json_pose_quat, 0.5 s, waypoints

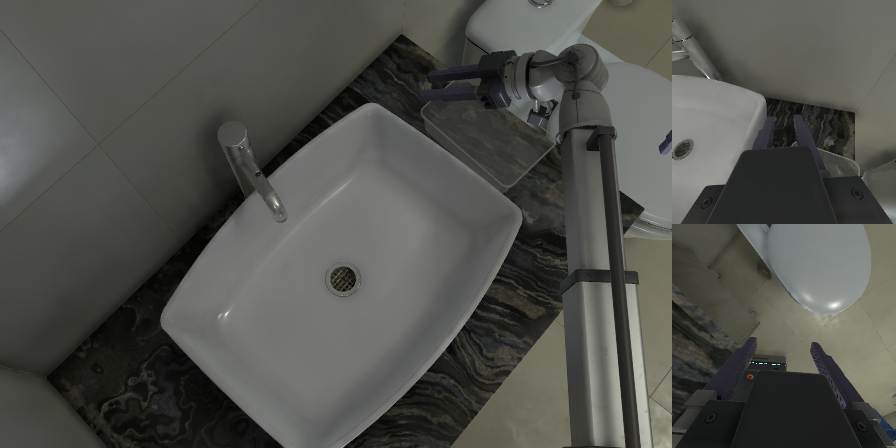R 793 -170 844, 0 0 -100, 0 -100 0, 80. L 875 279 953, 30 78 -54, 92 -39 -5, 28. Camera 310 420 1862, 35 3 -94, -4 -100 -4
{"right": {"position": [0.793, -0.170, 0.844], "rotation": [0.000, -1.000, 0.000, 0.001], "gripper": 0.080}, "left": {"position": [0.875, 0.279, 0.953], "rotation": [0.283, -0.740, -0.472, -0.386], "gripper": 0.028}}

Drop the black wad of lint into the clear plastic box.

{"left": {"position": [0.902, 0.339, 0.956], "rotation": [0.365, -0.641, -0.595, -0.320]}}
